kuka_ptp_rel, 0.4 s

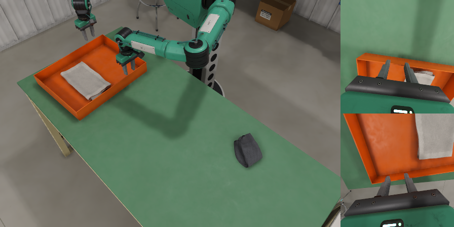R joints 86 54 -91 104 -94 86 -47, 580 -293 145, 1 0 -100, 99 13 1, 40. L joints 90 28 -98 101 87 -82 -10, 564 77 133, 1 0 -100, 99 11 1, 40. Torso joints 657. Base. Camera 1101 1018 1145, -40 -46 -79, -75 66 0

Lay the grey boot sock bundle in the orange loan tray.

R: PTP_REL {A1 1.22, A2 13.75, A3 1.36, A4 11.37, A5 1.49, A6 1.98, A7 -2.49}
L: PTP_REL {A1 0.89, A2 16.07, A3 -1.43, A4 10.07, A5 -1.11, A6 0.98, A7 -9.95}
SET_torso({t1 -0.9})
